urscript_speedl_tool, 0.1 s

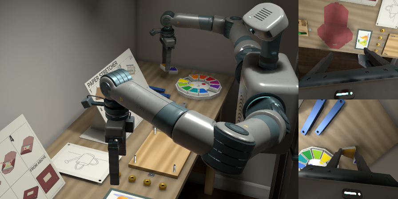R 105 970 2197, 0 100 1, -24 -1 97, 53. L -76 773 1039, 0 100 0, 9 0 100, 128. Base. Camera 1052, 1 47 88, 100 -2 0

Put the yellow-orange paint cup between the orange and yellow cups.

speedl(in_tool([-0.121, -0.135, 0.002, -0.02, 0.00, -0.63]), a=5) # right
rq_move(158) # right
speedl(in_tool([0.000, 0.000, 0.000, 0.00, 0.00, 0.00]), a=5) # left
rq_move(0) # left
set_base([0.000, 0.000, 0.00])
